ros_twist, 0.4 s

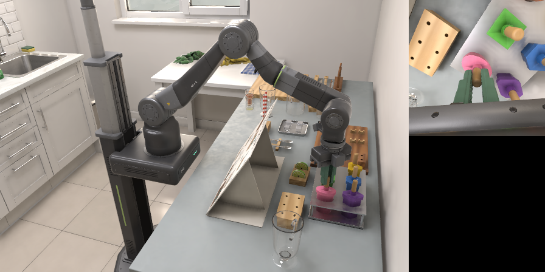R 700 -117 988, 0 0 -100, 76 65 0, 13. Base. Camera 705 -1079 1685, -34 80 -50, 93 36 -6

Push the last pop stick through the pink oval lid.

twist: {linear: {x: 0.000, y: 0.000, z: 0.000}, angular: {x: 0.00, y: 0.00, z: 0.00}}
gripper: {position: 0.037}
cmd_vel: {linear: {x: 0.000, y: 0.000}, angular: {z: 0.000}}
